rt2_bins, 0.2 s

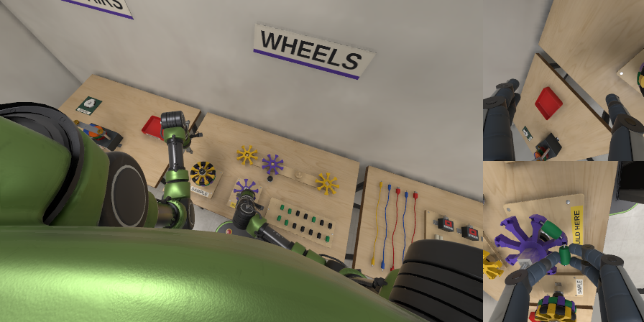R 285 69 102, 13 19 -97, -99 13 -11, 11, tips 0 -13 145, 12 16 147, -12 15 147. L 488 404 217, 51 23 -83, -75 -34 -56, 126, tips 0 75 145, 12 -74 147, -12 -74 147. Base. Camera 89 17 1033, 39 11 -91, 27 -96 0

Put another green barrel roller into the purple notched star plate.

0 128 128 126 117 129 128 255 128 128 128 128 128 128 128 128 128 128 128 128 128 128 128 0 128 128 128 128 128 128 128 128 128 128 128 128
